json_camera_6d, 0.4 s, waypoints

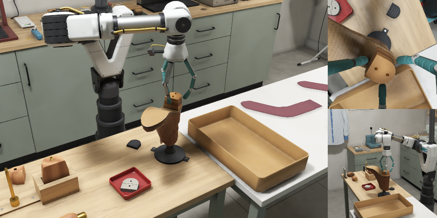R 36 -45 1285, -1 86 51, 44 -45 78, 62, tips 0 -37 199, 32 19 199, -32 19 199. Camera 862, 1 -86 -51
{"arm": {"position": [0.036, -0.045, 1.285], "rotation": [-0.896, -0.235, 0.376, 0.443, -0.448, 0.776], "gripper": 0.062, "thumb": [0.000, -0.037, 0.199], "index": [0.032, 0.019, 0.199], "middle": [-0.032, 0.019, 0.199]}}

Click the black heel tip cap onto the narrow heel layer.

{"arm": {"position": [0.017, -0.090, 1.269], "rotation": [-0.896, -0.235, 0.376, 0.443, -0.448, 0.776], "gripper": 0.062, "thumb": [0.000, -0.038, 0.200], "index": [0.032, 0.020, 0.199], "middle": [-0.033, 0.019, 0.200]}}
